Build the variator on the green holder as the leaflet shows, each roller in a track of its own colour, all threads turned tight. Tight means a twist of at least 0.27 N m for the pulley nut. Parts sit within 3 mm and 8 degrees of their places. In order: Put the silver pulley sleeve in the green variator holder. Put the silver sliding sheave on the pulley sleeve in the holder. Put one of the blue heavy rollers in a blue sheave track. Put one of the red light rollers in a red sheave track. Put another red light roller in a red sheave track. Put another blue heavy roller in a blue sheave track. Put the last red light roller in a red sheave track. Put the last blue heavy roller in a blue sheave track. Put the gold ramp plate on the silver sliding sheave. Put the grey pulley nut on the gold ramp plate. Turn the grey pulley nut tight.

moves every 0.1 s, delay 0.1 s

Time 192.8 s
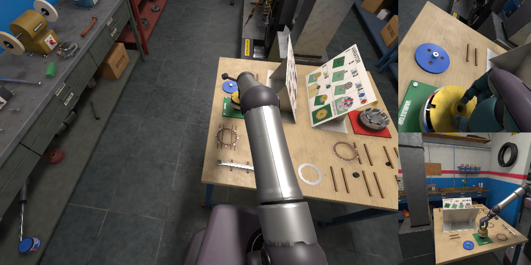C558 R560700431499600501543500590010t516529624i515563625m507545563r490543556l478541551e542601329

R500502498
R500502499
R500502499
hold
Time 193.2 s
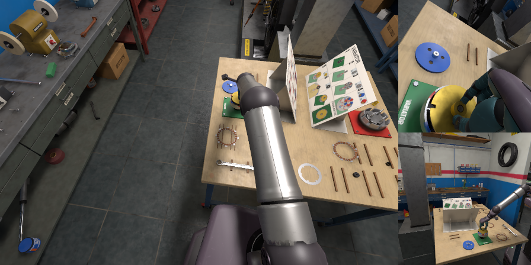C558 R560701431499600501543500590010t516529624i515563625m507545563r490543556l478541551e542602329

R501501499
R501502498
R501502498
R500502498
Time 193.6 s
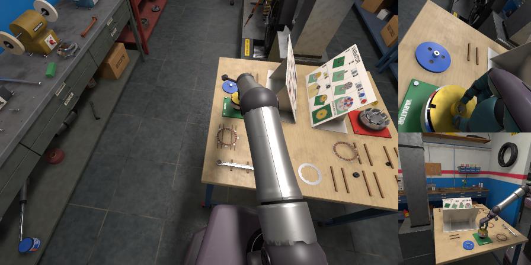C558 R560702431499600501543500590010t515529624i515563625m507545563r490543556l478541551e542602329

R500501499
R500501499499500500500
R501502499
R501502499
